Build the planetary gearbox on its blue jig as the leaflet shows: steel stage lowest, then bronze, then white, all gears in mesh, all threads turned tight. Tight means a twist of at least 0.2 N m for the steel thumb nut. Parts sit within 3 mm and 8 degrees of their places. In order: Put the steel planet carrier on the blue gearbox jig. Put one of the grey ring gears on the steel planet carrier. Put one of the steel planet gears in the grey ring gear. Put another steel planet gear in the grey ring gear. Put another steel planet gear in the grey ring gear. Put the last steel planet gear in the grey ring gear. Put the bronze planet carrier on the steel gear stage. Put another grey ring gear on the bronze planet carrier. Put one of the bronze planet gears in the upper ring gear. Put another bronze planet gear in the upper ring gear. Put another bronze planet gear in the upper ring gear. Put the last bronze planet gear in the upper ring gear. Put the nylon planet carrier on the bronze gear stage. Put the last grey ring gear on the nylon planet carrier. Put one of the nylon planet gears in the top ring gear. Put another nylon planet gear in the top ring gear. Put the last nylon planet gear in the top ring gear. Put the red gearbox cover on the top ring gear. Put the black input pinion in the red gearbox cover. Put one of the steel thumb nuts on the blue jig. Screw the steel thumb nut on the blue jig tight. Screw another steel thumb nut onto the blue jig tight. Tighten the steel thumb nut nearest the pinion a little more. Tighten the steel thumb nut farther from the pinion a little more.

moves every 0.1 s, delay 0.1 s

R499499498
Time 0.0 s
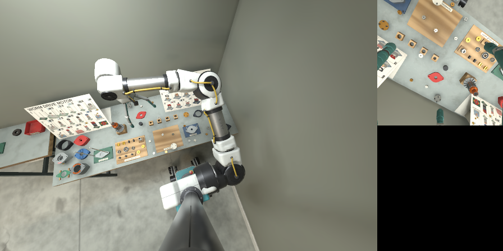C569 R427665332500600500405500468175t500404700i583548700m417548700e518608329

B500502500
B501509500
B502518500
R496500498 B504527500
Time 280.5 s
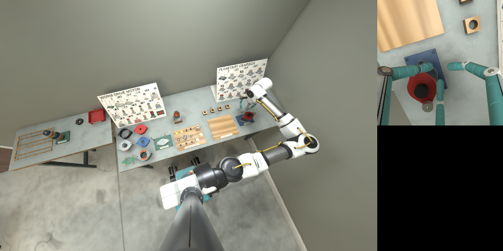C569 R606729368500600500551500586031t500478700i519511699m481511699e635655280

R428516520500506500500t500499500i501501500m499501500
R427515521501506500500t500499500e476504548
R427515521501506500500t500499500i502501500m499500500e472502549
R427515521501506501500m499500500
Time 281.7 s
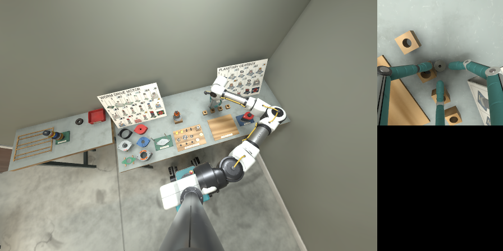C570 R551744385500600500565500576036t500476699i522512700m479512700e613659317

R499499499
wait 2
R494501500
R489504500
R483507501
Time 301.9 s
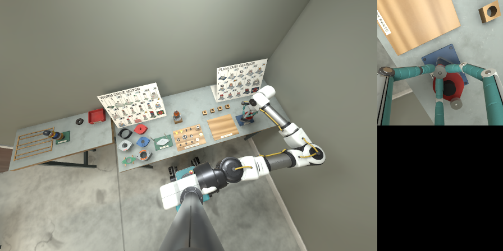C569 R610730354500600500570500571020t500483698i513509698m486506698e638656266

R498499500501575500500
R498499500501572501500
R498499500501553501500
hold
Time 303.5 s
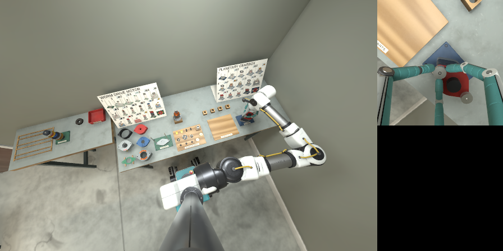C569 R610729354500600500578500563024t500482698i515511699m482508699e639656266

R499498499500425500500m503500499
R500498499500426500500m504500499
R499499499500425500500e500501501
R499499499500425500500
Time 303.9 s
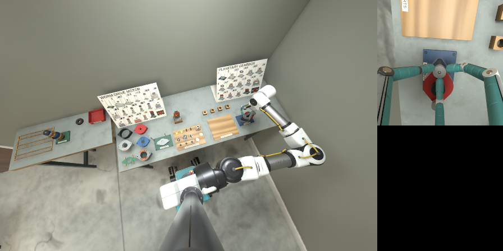C569 R610729354500600500508500600023t500482698i515511699m484508698e638656266

R499499499500425500500t500501499m502499500
R499499499500425499500m502499500e500501501
R499499499500425499500
R499499499500425500500
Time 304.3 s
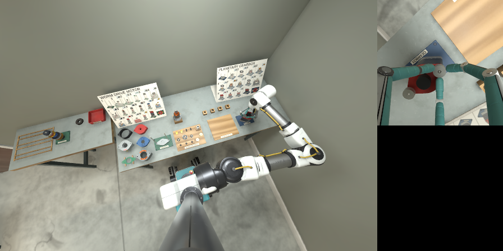C569 R610728354500600500433500574023t500482697i515511699m485508698e638656266

R499499498500426500500t500501500m501500500e500502501
R499499498500426500500
R499499498500425500500
R500500499500425500500
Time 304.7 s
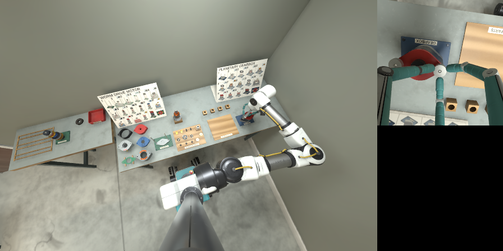C569 R610729354500600500400500502022t500482697i515511699m486507699e638656266

R499501499500425500500t500501500e500501501
R499501499500425500500t500498502i499497500m503500500
R499502499501425500500t500504500i491492497m510496497
R500501499501433500500t500511497i483488494m517491494
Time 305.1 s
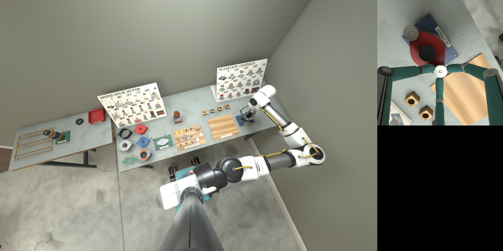C569 R610729354500600500430500428023t500482698i516512699m485508699e639656266

R500501499501471500500t500513495i481487492m519490492
R500500499500514500500i482486492m519491492e500501501
R500500499500549500500m520492492
R500500499500566500500
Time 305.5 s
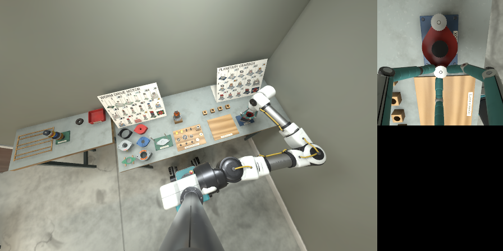C569 R610730354500600500468500405020t500483698i514511699m487506698e639656266

R500500499500573500500e500502501
R500500499500575500500i481488492m518490493
R500500499500575500500
R500499499500575500500i480490492
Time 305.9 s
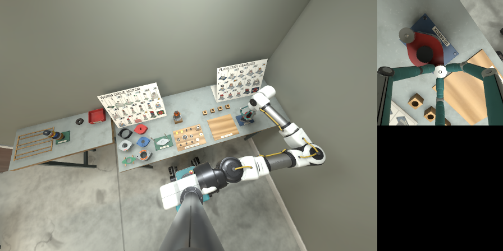C569 R610730354500600500413500451020t500483698i515509699m488507698e639656266

R500499498500575500500e500502501
R500500498500575500500
R499500498500574500500
R499499498500574500500
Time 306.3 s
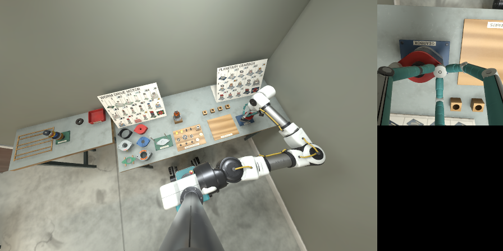C569 R611730354500600500405500530020t500483698i514510698m487506698e639656266

R499499498500574500500e500501501
R498499498500575500500
R498500498500575500500
R498499498500575500500i482489493m519492493
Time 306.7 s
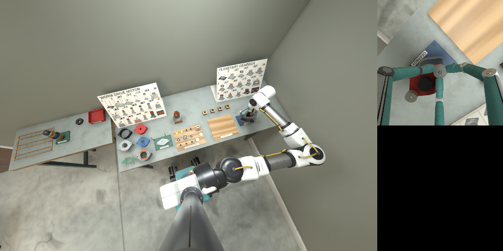C569 R611730354500600500456500590020t500483698i514510698m487506698e638656266

R498499499500574501500e500501501
R497499499501574501500
R497499499501574500500
R497499499501574500500e500502501
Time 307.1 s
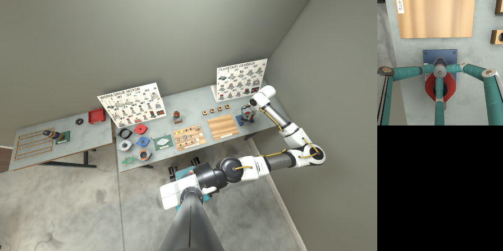C569 R611730354500600500535500594020t500483698i514510698m487506698e638656266

R497499500500574500500
R497499500500575501500
R497499500501575501500t500511497i483488493m520492492
R498499500501571500500e500502501
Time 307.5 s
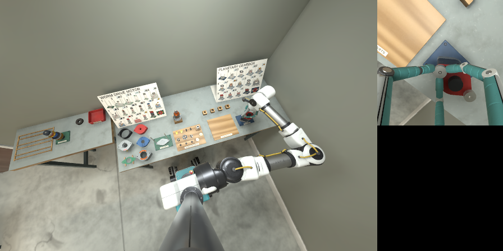C569 R610730354500600500592500539020t500483697i514510698m487506698e638656266

R498499501501552500500
hold
hold
hold
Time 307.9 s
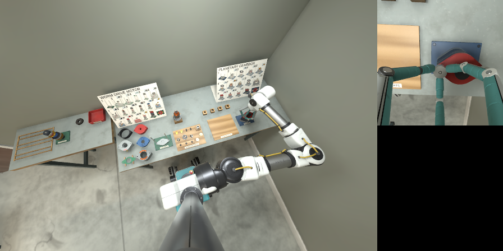C569 R610730354500600500597500477020t500483698i514510698m487507698e638657266

hold
hold
R498498501500477500500t500505499i491494497m510495497
R498497501500455500500t500501500i500500501m500500501
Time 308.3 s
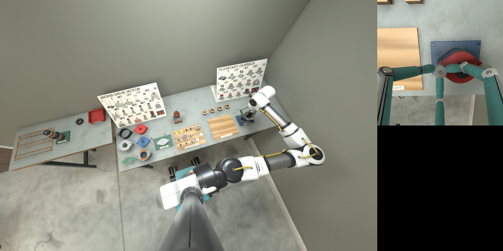C569 R611730354500600500596500474020t500483698i514510698m487507698e638657266

R498497501500436500500t500499500i501500500m500501500
R499496500500428500500e500500501
R499496500501425500500e500500499
R499496500500425501500e500501500
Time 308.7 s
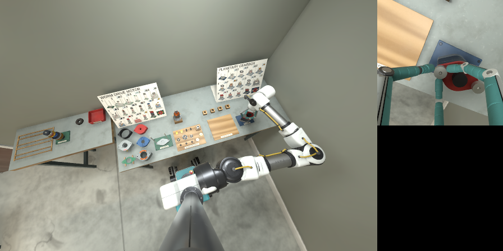C569 R610729354500600500596500528024t500482698i515511699m483507699e639656266

R499497499500425500500m504499499e500500500
R499498499500425500500t500501500
R499498499500425500500m505499499
R499498499500426500500e500500501
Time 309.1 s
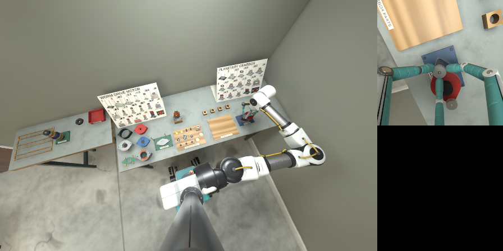C569 R610729354500600500545500589024t500482698i515510698m483508699e639656266

R499498499500426500500m506500498
R499499499500425500500m505499498
R499499499500425500500m505499498e500502501
R499499499500425500500t500501499
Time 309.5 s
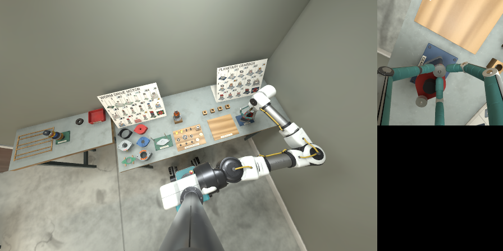C569 R610729354500600500466500594022t500482698i515510698m485507698e638656266

R498499499500425500500m505500499
R499499498500425500500
R499499498500426500500t500501500e500501501
R499499498500426499500t500501500m502500500
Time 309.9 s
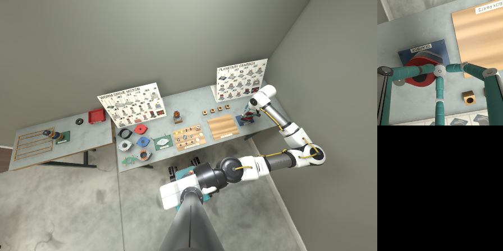C569 R610728354500600500408500539020t500482697i515510698m488507697e638656266

R499500498500426499500
R499501498500425499500m502501501
R499501498500425500500e500502501
R500502499500425500500t500497501i500498500
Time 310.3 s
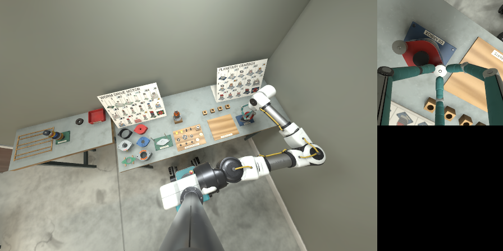C569 R610729354500600500408500461021t500483697i515511698m487506698e639656266

R500503499500425500500t500502500i494494498m508497498
R500503499500433500500
R500501499500471500500t500505499i492493497
R500501499500515500500t500505499i490492497m511495496e500501501
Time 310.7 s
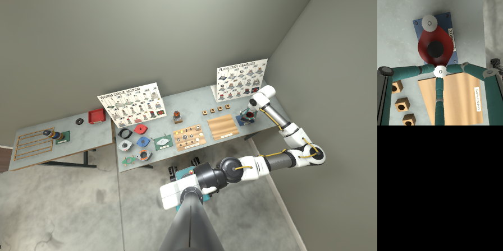C569 R610729354500600500465500406021t500482698i515511698m486507699e639656266

R501501500500550500500t500506499i489491497m512495496
R501500500501567500500t500507498i488491496m513494495
R501500499501573500500t500509497i485491495m513493495e500502500
R501500499500575500500i484490494m515492494
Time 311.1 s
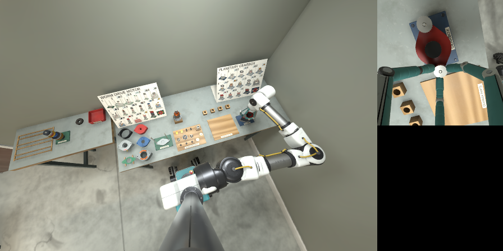C569 R610730355500600500440500420020t500483698i515510699m487507698e639656267

R501501498500576500500t500510497i482490493m516492494
R500500498500576500500t500512496i482489493m517491493
R500500498500576500500e500502501
R500500498500576500500
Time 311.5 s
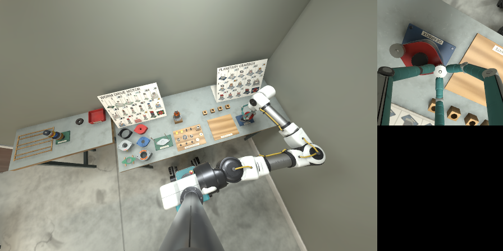C569 R611730355500600500402500478020t500483698i514510698m487506698e639656266

R499500498500577500500m519493493
R499500498500577500500
R498500498500577500500e500500501
R498500498500576500500
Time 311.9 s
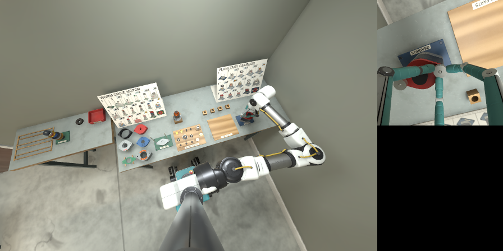C569 R611730355500600500424500565019t500483698i514510698m487506698e639656266

R498500498500576501500
R497500498500576501500e500502501
R497500498500576501500
R497500499500576500500
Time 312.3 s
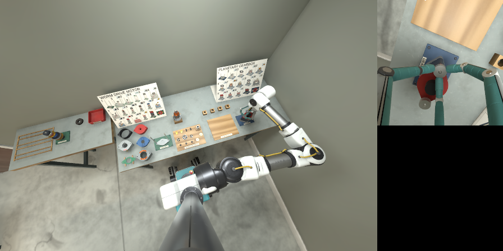C569 R611730354500600500495500600019t500483698i514510698m487506698e638656266

R497500499500576500500
R496500500500576500500e500502502
R497500500501576500500e500503500
R497500500501576500500
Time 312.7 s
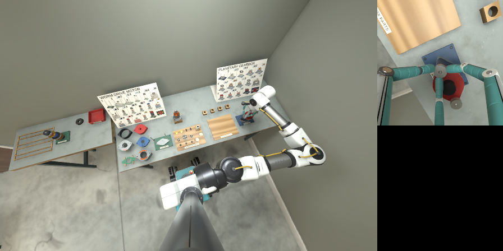C569 R611730354500600500561500579019t500483697i514511698m487506698e638656266

R497500501501576500500
R497500501501573500500
R498500501501554500500i483487493m520493493
hold
